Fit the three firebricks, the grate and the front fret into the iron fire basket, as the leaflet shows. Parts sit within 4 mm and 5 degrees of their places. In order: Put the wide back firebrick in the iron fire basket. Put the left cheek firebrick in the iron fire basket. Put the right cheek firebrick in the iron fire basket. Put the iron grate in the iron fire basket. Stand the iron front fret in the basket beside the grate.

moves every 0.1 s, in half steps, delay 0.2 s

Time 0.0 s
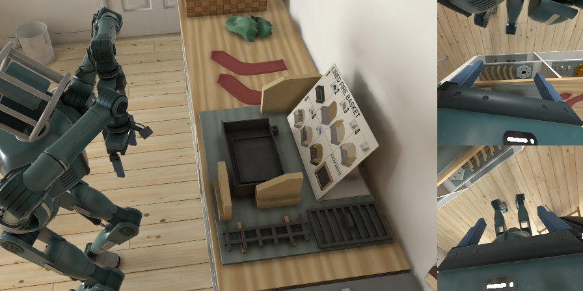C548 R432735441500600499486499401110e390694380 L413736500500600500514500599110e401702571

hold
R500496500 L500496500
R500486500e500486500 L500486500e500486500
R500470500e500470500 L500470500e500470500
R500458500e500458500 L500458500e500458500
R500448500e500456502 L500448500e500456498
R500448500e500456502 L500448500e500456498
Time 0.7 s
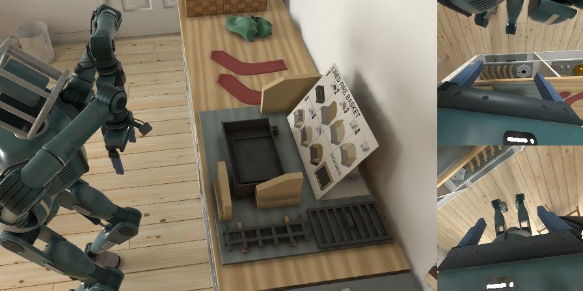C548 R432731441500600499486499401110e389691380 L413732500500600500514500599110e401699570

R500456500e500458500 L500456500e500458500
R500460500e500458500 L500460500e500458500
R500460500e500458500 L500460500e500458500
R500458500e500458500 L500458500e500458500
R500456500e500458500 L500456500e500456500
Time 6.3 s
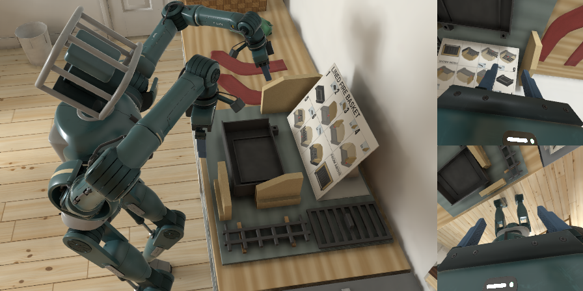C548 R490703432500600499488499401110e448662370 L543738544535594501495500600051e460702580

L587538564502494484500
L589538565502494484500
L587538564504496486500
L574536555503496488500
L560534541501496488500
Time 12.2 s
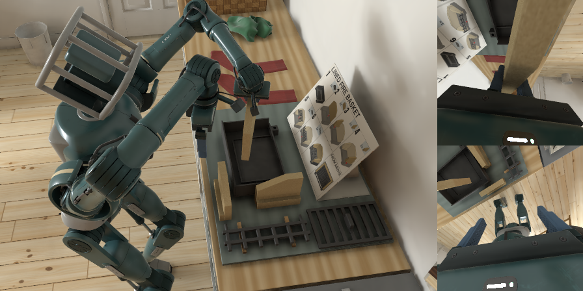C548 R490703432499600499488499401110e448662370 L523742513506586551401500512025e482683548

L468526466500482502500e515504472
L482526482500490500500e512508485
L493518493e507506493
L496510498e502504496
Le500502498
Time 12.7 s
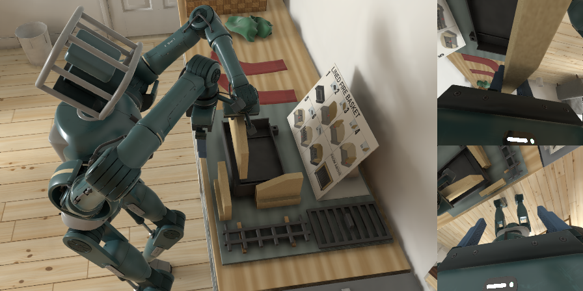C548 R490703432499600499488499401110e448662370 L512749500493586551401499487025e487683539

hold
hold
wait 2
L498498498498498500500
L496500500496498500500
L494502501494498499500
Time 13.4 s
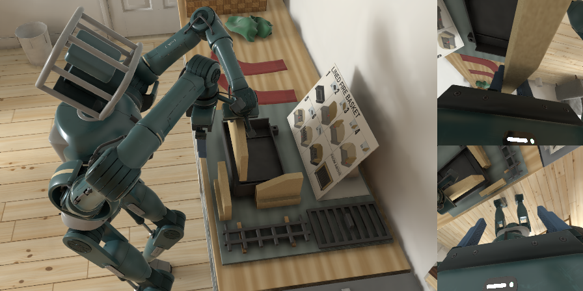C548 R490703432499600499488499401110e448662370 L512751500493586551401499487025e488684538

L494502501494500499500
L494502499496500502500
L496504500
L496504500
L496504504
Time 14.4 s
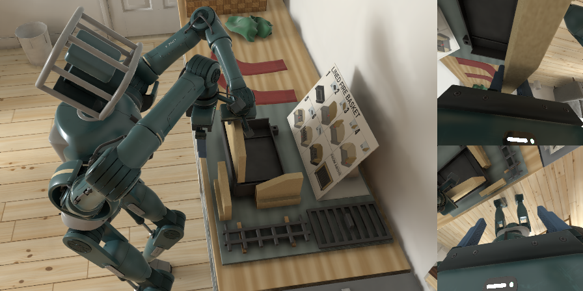C548 R490703432499600499488499401110e448662370 L510755502492588547401498486025e487686542

L497502494
L499502494504500500500
L496504496
L496506496502500500500
L496506496
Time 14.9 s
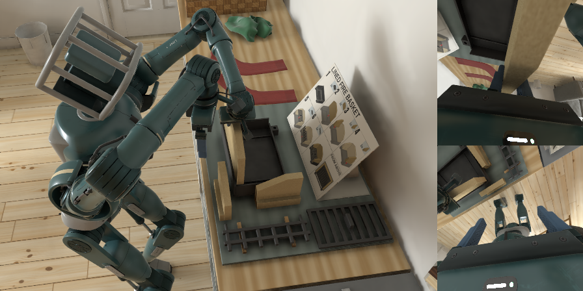C548 R490703432499600499488499401110e448662370 L509757501491587549401498486025e488687540

L498506496
L498506498
L498506498502500500500
L498506498
L498506496
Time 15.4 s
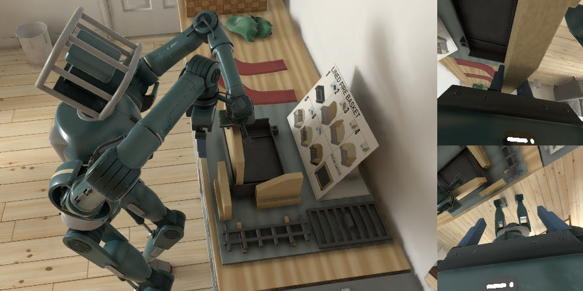C548 R490703432499600499488499401110e448662370 L509760500491586550401498486025e490688539

L496506496
L496506498502500500500
L498506498
L498506498e503498494
L498506498e500498496
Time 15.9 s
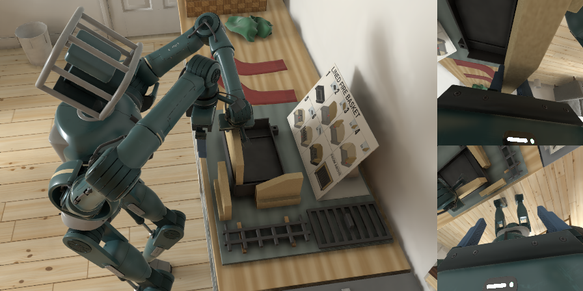C548 R490703432499600499488499401110e448662370 L508763500491586551401499485025e491689538

L498506498e502500498
L498506500e502504498
L498506500e502504498
L498506500e502504498
L498506498
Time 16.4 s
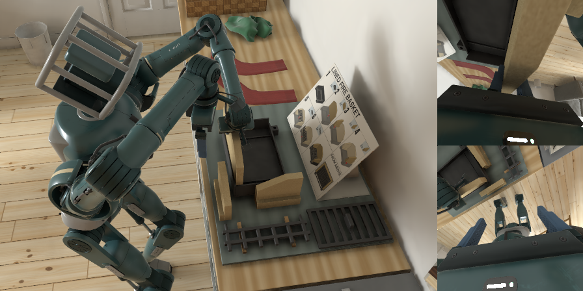C548 R490703432499600499488499401110e448662370 L508765500491585551401499485025e492689537

L498506498
L500506498
L500506500
L498504500
L500496498
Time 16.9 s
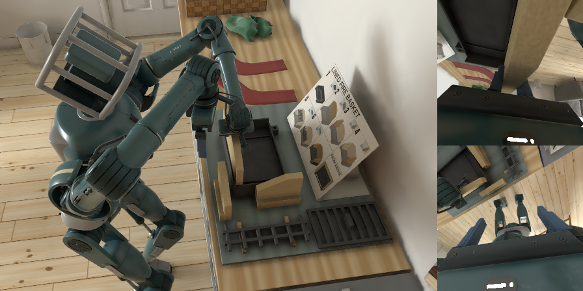C548 R490703432499600499488499401110e448662370 L508768500491585551401499485025e492691536

L500496500
hold
L498496500
hold
hold
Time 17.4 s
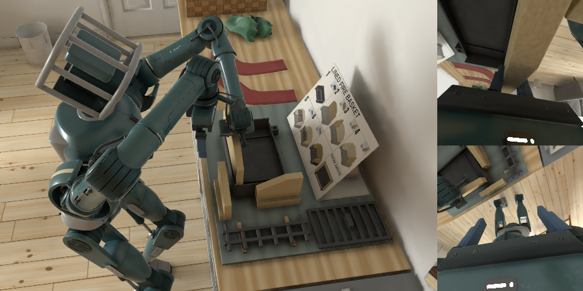C548 R490703432499600499488499401110e448662370 L509768499491585551401499485025e493691536

L498496500500500500525
L498500500
L498502500
hold
hold
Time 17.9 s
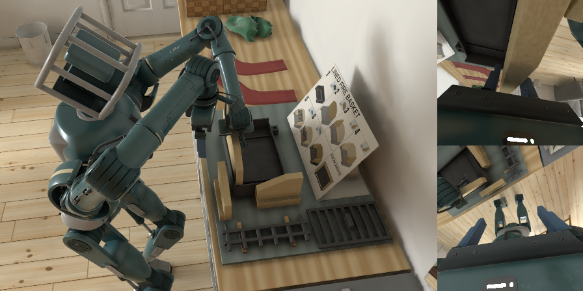C548 R490703432500600499488499401110e448662370 L508768499492585551401499485043e492691536

hold
L500498500
L500490500
L500478500
L500460500
L502438500
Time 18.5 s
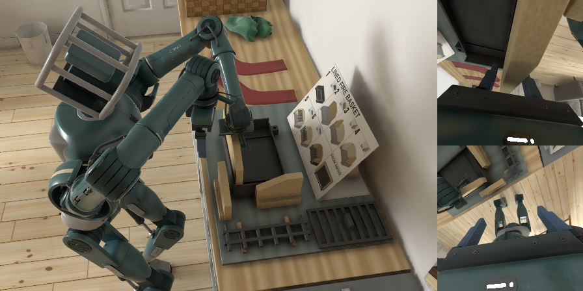C548 R490703432499600499488499401110e448662370 L508767500491585551401499485050e492691537

L514434487496512500500
L529442471490530499500
L543464457484544500500
L552486450482552502500
L555500446481556504500e509508489
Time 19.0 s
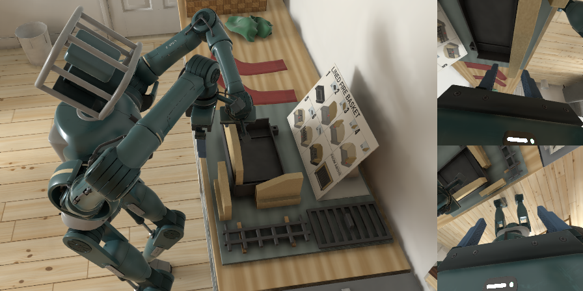C548 R490703432500600499488499401110e448662370 L512753496499588547400499500050e489685538

L553502444481556504500e509510489
L551506443481556506500e513518491
L551512445481556508500e515524494
L551518445483556510500
L549522445484556512500
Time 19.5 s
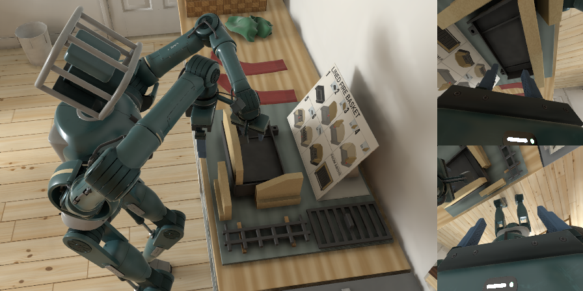C548 R490703432500600499488499401110e448662370 L526753481514595528412499548050e491688535

L547526445484556512500
L544526447486556515500
L544526449488556515500
L544524447490556517500
L540526452492552515500
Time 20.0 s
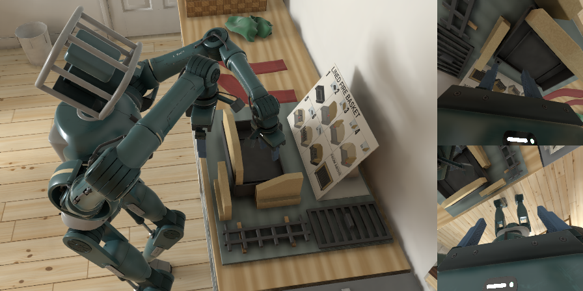C548 R490703432500600499488499401110e448662370 L539759467511599507448500585050e497697530

L533528459494544513500
L523530472497532510500
L512530485500518504500
L505526494500508502500
L502516498500502500500
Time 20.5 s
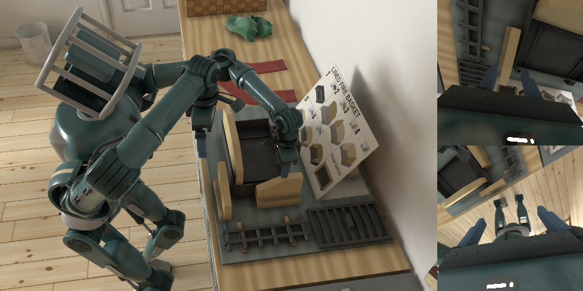C548 R490703432500600499488499401110e448662370 L548766456499600499484501599050e502708517

L502508498
L500504498
L500502500
hold
hold
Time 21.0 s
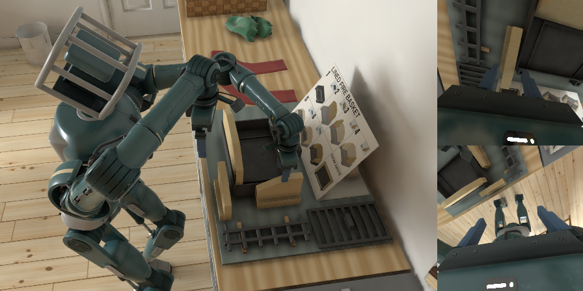C548 R490703432500600499488499401110e448662370 L548769456499600499486501599050e502710515

hold
L500506500
L500516500
L500532502
L500544502
L500552500
L500552500
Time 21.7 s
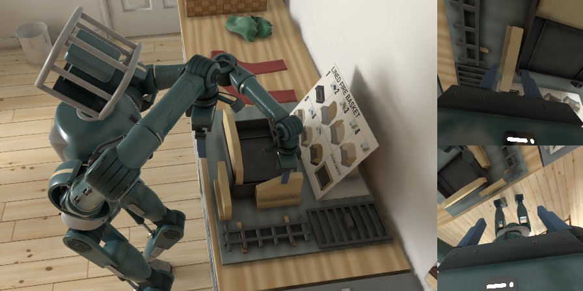C548 R490703432500600499488499401110e448662370 L548773456499600499486501599050e502712515

L500544500
L500532500
L500520500
L500512500
hold
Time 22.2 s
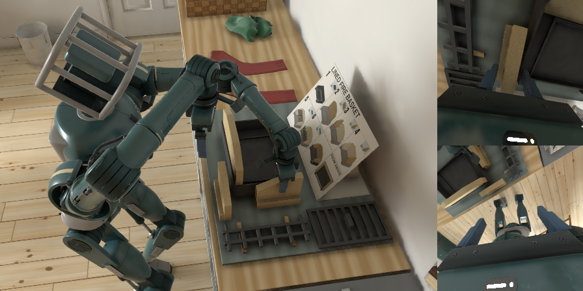C548 R490703432500600499488499401110e448662370 L548785456499600499486501599050e503718515

hold
hold
L500500500498502500460
L500500500498502500460
L500500500500500500460
L500500500500500500462
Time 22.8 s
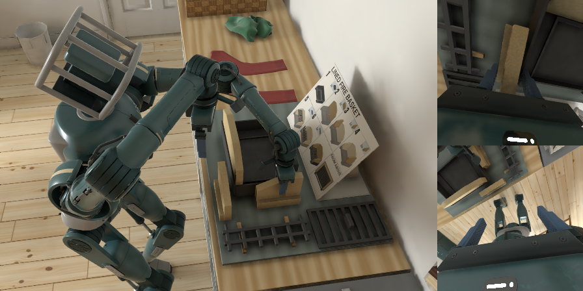C548 R490703432500600499488499401110e448662370 L548786456499600499486501599048e503719515

hold
L500500500500500500500
hold
hold
L500492500
L500482500
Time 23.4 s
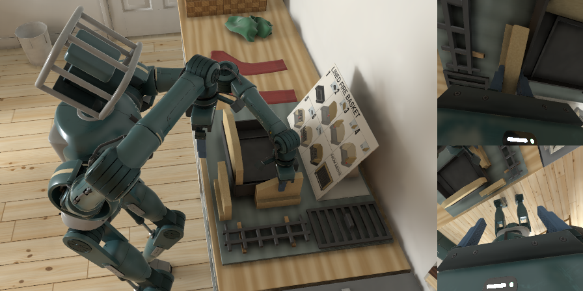C548 R490703432500600499488499401110e448662370 L548786456499600499486501599025e503719515

L500460500
L500438500
L502412500500498500500e494452499
L502400500500494500500e492446497
L498420502500476500500e492456501
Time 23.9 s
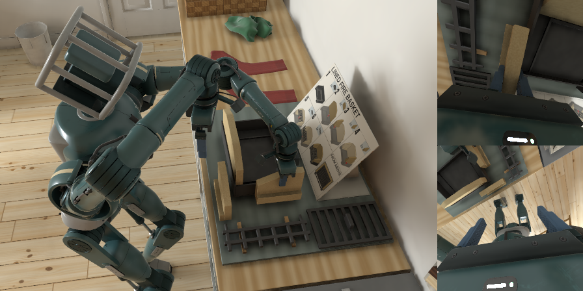C548 R490703432499600499488499401110e448662370 L548777456499600499486501599025e503715516

L495450506500456500500
L493478509500446500500
L495490509500442500500
L493498509500442500500
L491500507500444500500
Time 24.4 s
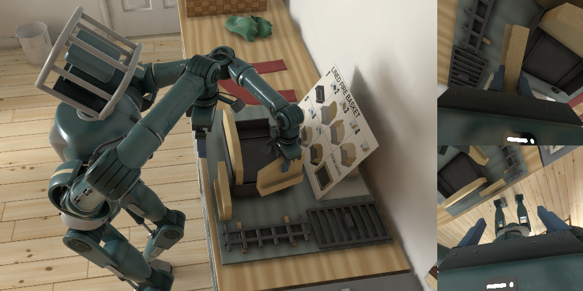C548 R490703432499600499488499401110e448662370 L547762457499600499455501589025e501706517

L493498507500444500500
L493496507500442502500
L493496509500442500500
L493498509500442500500
L493498509500442500500e497486506
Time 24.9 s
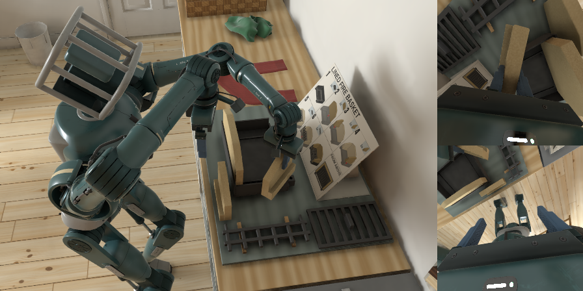C548 R490703432499600499488499401110e448662370 L545762460499600499416500554025e501704520

L493498509502442500500e495484506
L493498507502442500500e493486509
L493496507500442500500e497490506
L493498509500442500500e495490509
L493498509500442500500e495488509
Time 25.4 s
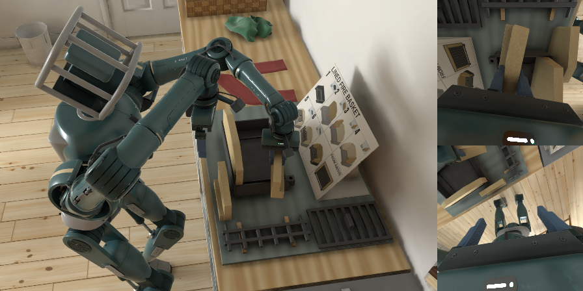C548 R490703432500600499488499401110e448662370 L543762462499600499400499503025e500701522

L493496507500442500500
L493496507500444500500
L493498509500442500500
L493498509500442500500
L493498509500442500500
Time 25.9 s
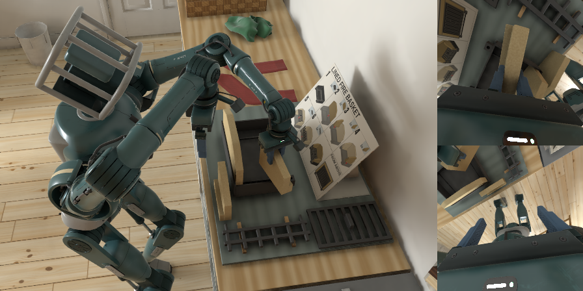C548 R490703432500600499488499401110e448662370 L542762464499600499412499452025e498699524

L493498507500442500500
L493496507500442500500
L493496509502442500500e491482505
L493496509502442500500e492482503
L491498507500444500500e494484503
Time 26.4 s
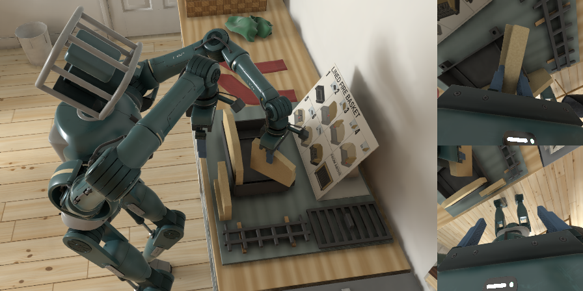C548 R490703432499600499488499401110e448662370 L540762466499600499449498414025e497696527

L493498507500442500500e493486505
L495500509500442500500e493488505
L493510507500452500500e496494504
L495522506500462500500e500500502
L496530504500478500500e504506498
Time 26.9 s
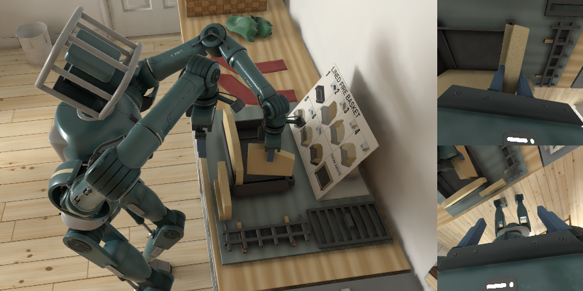C548 R490703432499600499487499401110e448662370 L538763468499600499500499400025e495692528

L498530502
L500520500500498500500
L500510500
hold
L498500500
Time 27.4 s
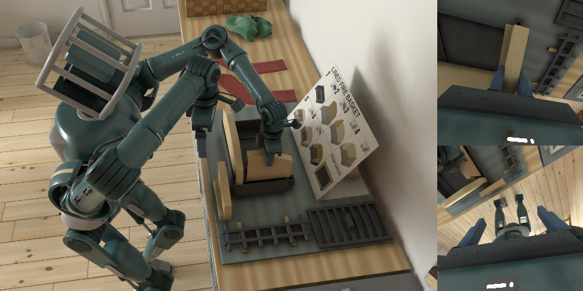C548 R490703432499600499488499401110e448662370 L538770469499600499514499401025e496694528

hold
L500498500
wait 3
L498498498
L496502496
L495504493
L495504493
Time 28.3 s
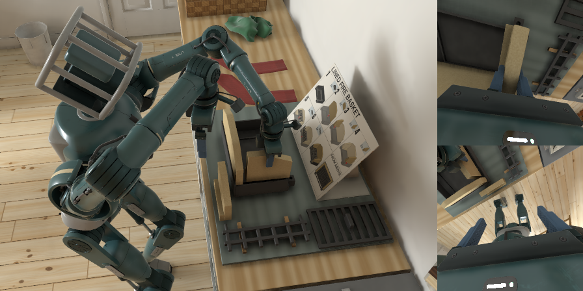C548 R490703432499600499488499401110e448662370 L537770469499600499514499401025e496694528

L493502493
L493502493500498500500
L495502493
L495502493
L494504495
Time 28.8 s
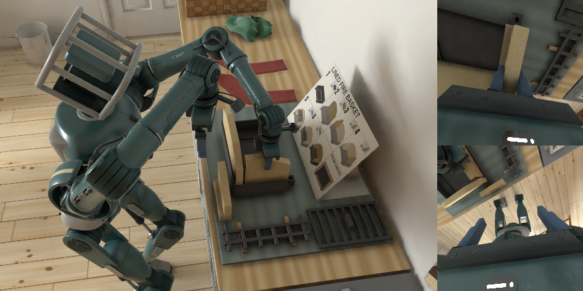C548 R490703432500600499488499401110e448662370 L536772467499600499515499401025e496694527

L496504496
L498504498
L498502498
L498504498
L498506496
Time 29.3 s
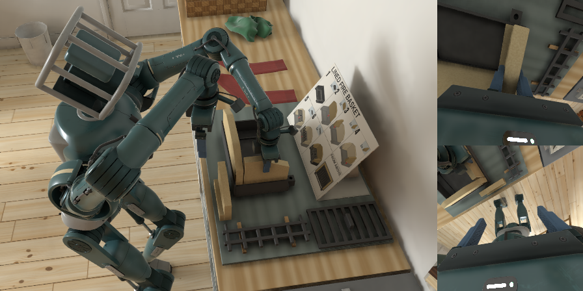C548 R490703432499600499488499401110e448662370 L535774466499600499515499401025e497695526

L500508498
L500508498
L500510498
L500510498
L500508498
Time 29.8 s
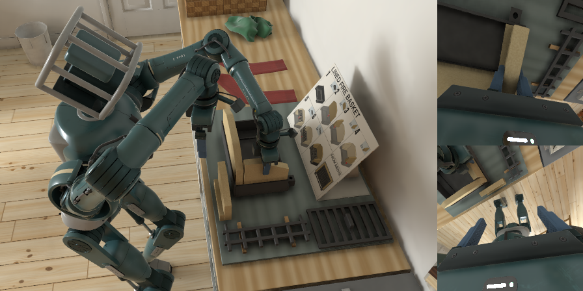C548 R490703432499600499488499401110e448662370 L535776465499600499515499401025e497696525

L502508498
L500508500
L500508500
L500508500
L500510500
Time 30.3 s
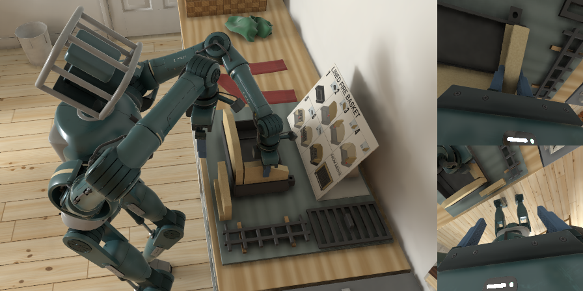C548 R490703432499600499488499401110e448662370 L535779465499600499515499401025e498698524

L498510500
L498508500
L500506500
hold
L500498500
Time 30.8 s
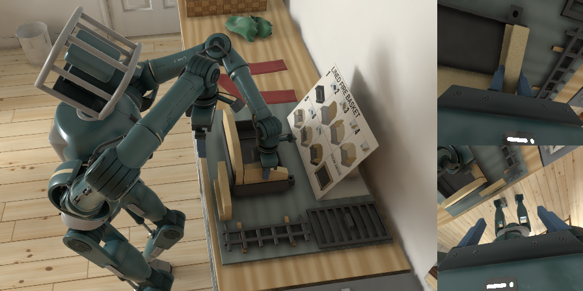C548 R490703432500600499488499401110e448662370 L535781465500600499515499401025e498699524

hold
hold
hold
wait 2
L500500500500500500525
hold
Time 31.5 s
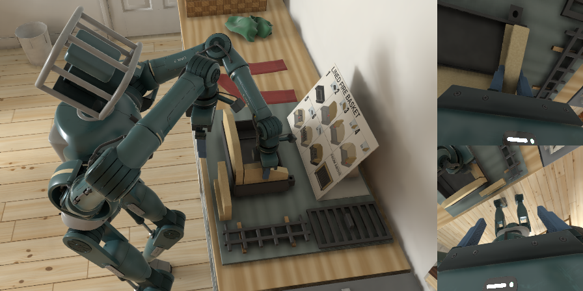C548 R490703432500600499488499401110e448662370 L535781465499600499515499401025e498699524

hold
hold
hold
hold
hold
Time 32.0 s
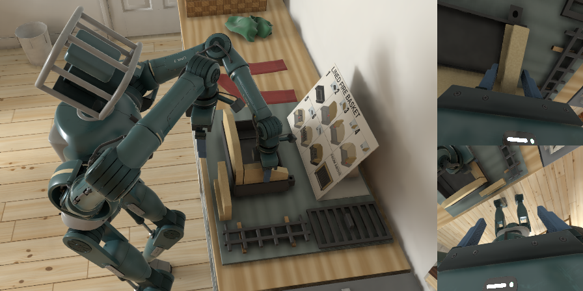C548 R490703432500600499488499401110e448662370 L535781465499600499515499401050e498699524

L500498500
R500496500 L500494500
R500486498 L500484500
R499484488 L500468500
R499498470 L500448500
R500522450 L496434498500506500500
R501548436e484524444 L485432492500522502500
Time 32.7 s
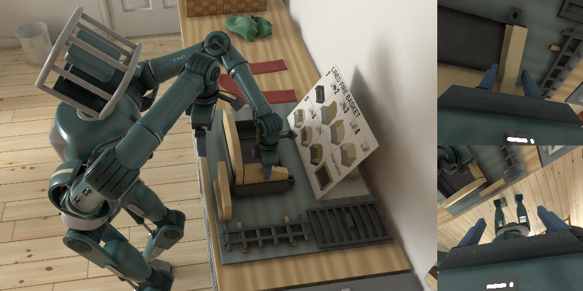C548 R490701430500600499488499401110e448662370 L535776465499600499515499401050e498697525

R502564428 L473442487500538502500
R500566430498500500500 L464466482500548500500
R500568428 L460484479500554500500
R500566428e478540443 L460492479500556500500
R500568428 L460492479500556500500
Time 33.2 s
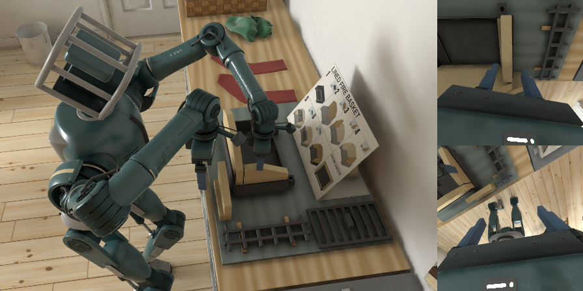C548 R490715413500600499488499401110e445669356 L529763462499600499485499401050e495691527

R500566430 L460492481500556500500
R502566430 L460492481500556500500
R502562434e475544459 L460496479500556500500
R501554442 L458498479500556500500
R499544454 L458502479500556500500e501498490
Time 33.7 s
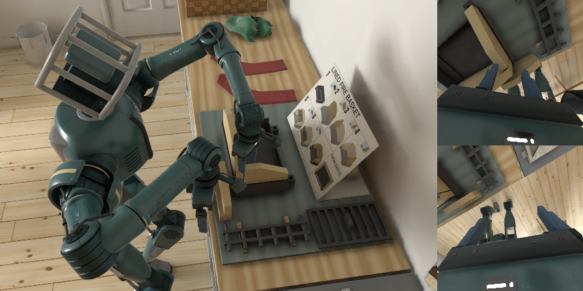C548 R490733394500600499488499401110e439682341 L518760457499600499438499422050e495690527

R500532466498500500500 L460506481500556500500e503500488
R501522476 L458510479500556500500e503502488
R502514486 L460514481500552502500
R501506494 L468518484500544502500
L473522487500536500500
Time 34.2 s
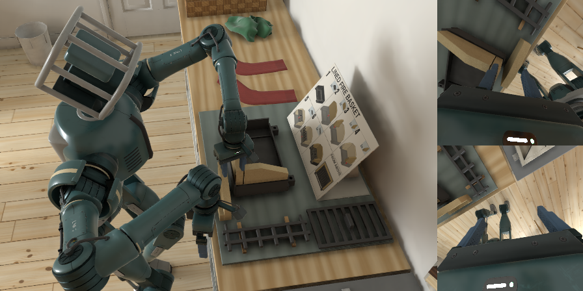C548 R491742384500600499488499401110e435690334 L507762451500600500407500463050e495691524

L483528492500524500500
L491528495500512500500
L498520500
L500510500
hold
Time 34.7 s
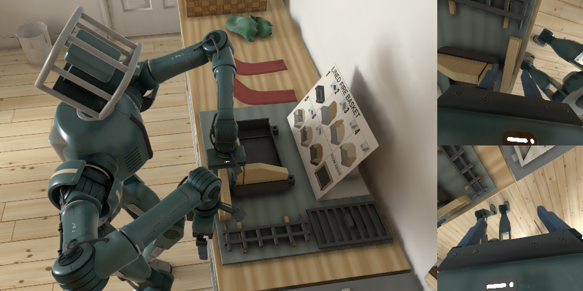C548 R491743383500600498488498401110e434690334 L502768449500600500401500486050e497694521

hold
L500500500
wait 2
L500510500
L500520502
L498538502
L500552500
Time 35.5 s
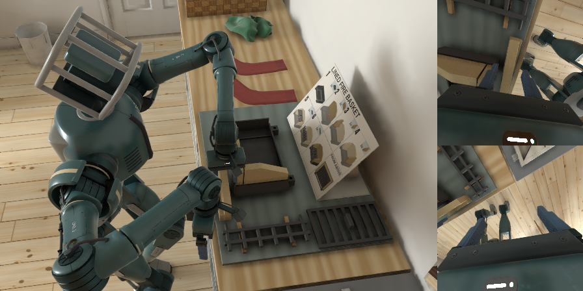C548 R491743383500600498488498401110e434690334 L502770449499600500401499485050e498695521

L498564500
L500564500
L498554500
L500538500
L500522500
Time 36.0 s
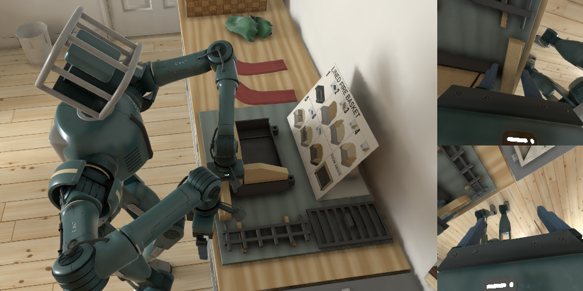C548 R491743383500600498488498401110e434690334 L502785449499600500401499485050e500702519

L500514500
L500506500
hold
hold
L500500500500502500460
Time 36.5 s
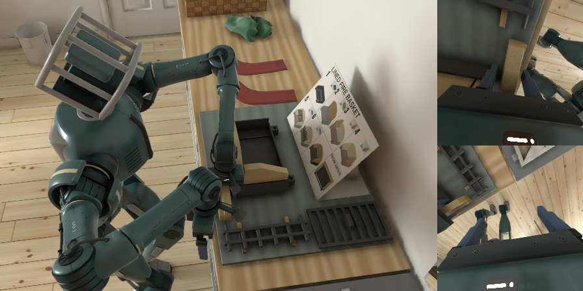C548 R491743383500600498488498401110e434690334 L502790449499600500401499485050e501705518

L500500500500502500460
L500500500500500500460
L500500500500500500464
hold
hold
hold
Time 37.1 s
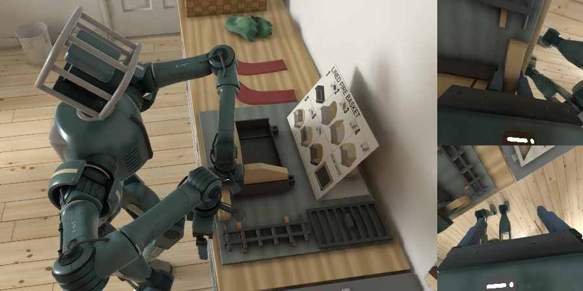C548 R491743383500600498488498401110e434690334 L502790449500600500401500486025e501705518

hold
L500492500
L500482500e496484504
L502460500500498500500e493474509
L502438504e490468515
L505412511500494500500e485458526
L508398515500492500500e478448530
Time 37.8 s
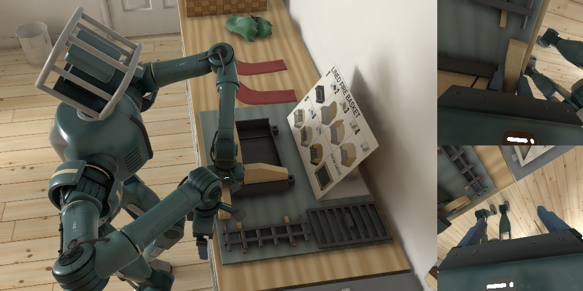C548 R491743383500600498488498401110e434690334 L502786449499600500401499486025e500703519

L510388519500488500500
L512388521500486500500
L513386526500486500500
L513392528502486500500
L516394536502480500500
